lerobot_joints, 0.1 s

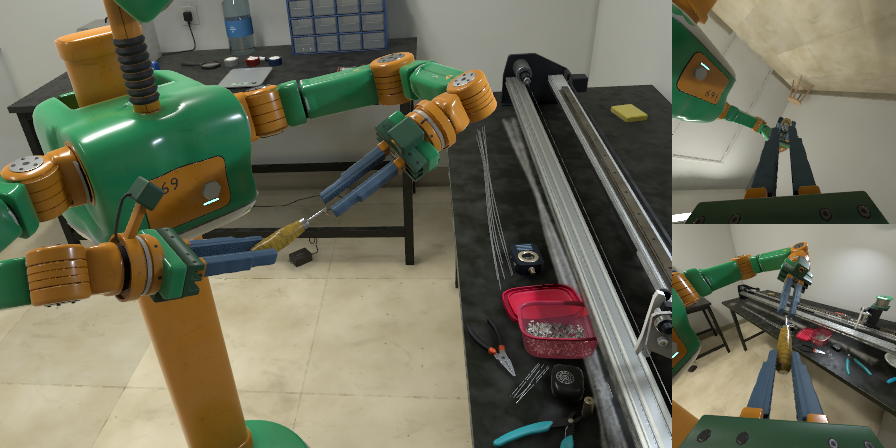R joints 85 57 -76 105 -36 54 -51, 351 -7 278, -4 93 -35, 99 -1 -13, 19. L joints 106 58 -99 77 -16 86 132, 357 107 301, -18 -90 -39, 86 4 -51, 12. Torso joints 722. Camera 887 -262 661, -70 49 -52, 61 79 -9
{"right_j1.pos": 85.0, "right_j2.pos": 56.7, "right_j3.pos": -75.8, "right_j4.pos": 104.9, "right_j5.pos": -35.6, "right_j6.pos": 53.8, "right_j7.pos": -51.0, "right_grip.pos": 24, "left_j1.pos": 105.9, "left_j2.pos": 58.3, "left_j3.pos": -98.5, "left_j4.pos": 77.4, "left_j5.pos": -16.5, "left_j6.pos": 85.8, "left_j7.pos": 132.3, "left_grip.pos": 15, "t1.pos": 722.0}

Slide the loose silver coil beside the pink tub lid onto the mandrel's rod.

{"right_j1.pos": 85.0, "right_j2.pos": 56.7, "right_j3.pos": -75.8, "right_j4.pos": 104.9, "right_j5.pos": -35.5, "right_j6.pos": 53.8, "right_j7.pos": -51.0, "right_grip.pos": 0, "left_j1.pos": 105.8, "left_j2.pos": 58.4, "left_j3.pos": -98.5, "left_j4.pos": 77.8, "left_j5.pos": -16.5, "left_j6.pos": 85.4, "left_j7.pos": 132.3, "left_grip.pos": 15, "t1.pos": 722.0}
